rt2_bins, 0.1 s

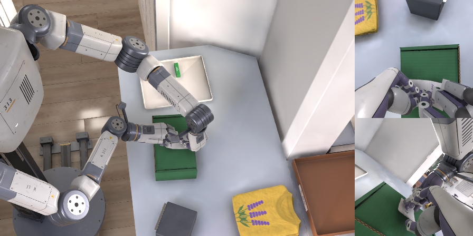R 505 184 971, 44 15 -89, 82 33 46, 24, tips 15 27 124, 23 67 125, 6 66 125, -9 40 66, -21 39 59. L 553 210 953, -57 37 -73, -61 40 68, 0, tips 15 -38 124, 23 -48 125, 5 -45 123, -10 -42 60, -21 -41 55. Base. Camera 717 -521 2443, -12 47 -87, 96 28 2

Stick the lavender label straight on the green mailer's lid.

0 128 128 128 128 128 128 190 128 128 128 128 128 128 128 128 128 128 128 128 128 128 128 129 128 133 128 128 128 255 128 128 128 128 128 128 128 128 128 128 128 128 128 128 128 128 128 128
